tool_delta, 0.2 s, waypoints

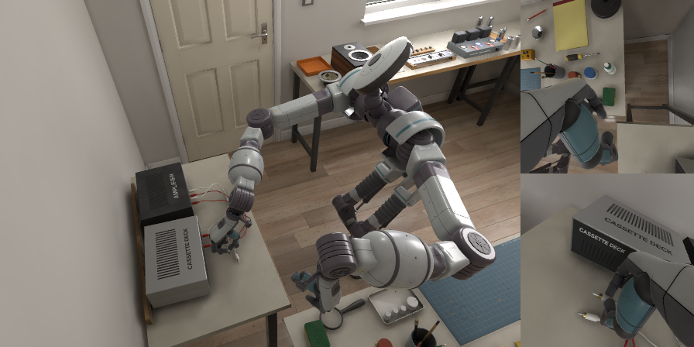R -178 1231 805, 17 98 -11, -96 13 -26, 0, tips 23 45 132, 28 69 135, 9 56 78. L 87 946 481, -51 72 47, -57 -70 43, 16, tips 24 -33 133, 25 -84 135, 8 -54 93. Base. Camera 1277, -3 70 71, 100 4 0

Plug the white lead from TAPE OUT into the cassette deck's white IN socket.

R501497491503505520500t504520488i504479486m500500500 L500500500500500500501t500500500i500499500m500500500 B500500500
